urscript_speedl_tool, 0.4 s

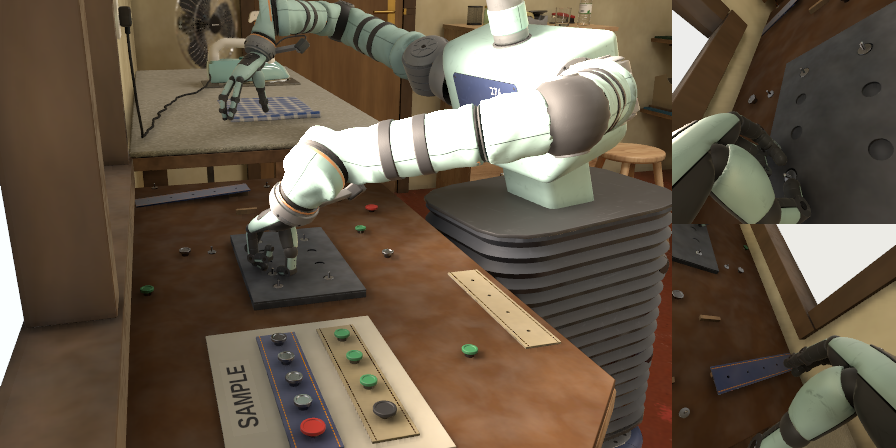R -176 242 1336, 0 100 0, -64 0 -77, 81, tips 13 -10 103, 18 89 104, 3 90 105. L -89 383 857, 0 100 0, 82 0 -57, 9, tips 14 -24 90, 15 -55 92, 5 -36 58. Base. Camera 406, 0 34 94, 100 0 0

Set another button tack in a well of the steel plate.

speedl(in_tool([0.000, 0.000, 0.000, 0.00, 0.00, 0.00]), a=5) # right
rq_move(0) # right
set_thumb([0.000, 0.000, 0.000]) # right
set_index([0.000, 0.000, 0.000]) # right
set_middle([0.000, 0.000, 0.000]) # right
speedl(in_tool([-0.001, 0.000, -0.006, 0.00, 0.00, 0.00]), a=5) # left
rq_move(222) # left
set_thumb([0.000, 0.000, 0.000]) # left
set_index([0.000, 0.000, 0.000]) # left
set_middle([0.000, -0.002, 0.002]) # left
set_base([0.000, 0.000, 0.000])
